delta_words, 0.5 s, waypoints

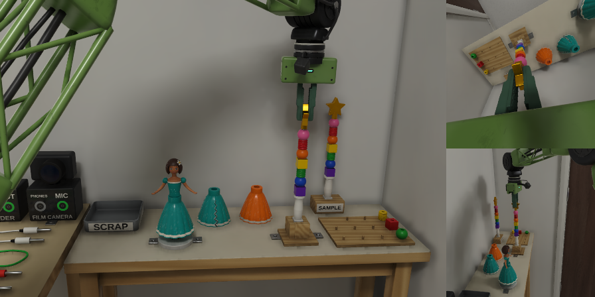R 180 194 900, 0 100 0, -100 0 9, 11. Base. Camera 465, 0 27 96, 100 -1 0

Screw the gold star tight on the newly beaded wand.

R right 0 cw 29 close 11 B500500500
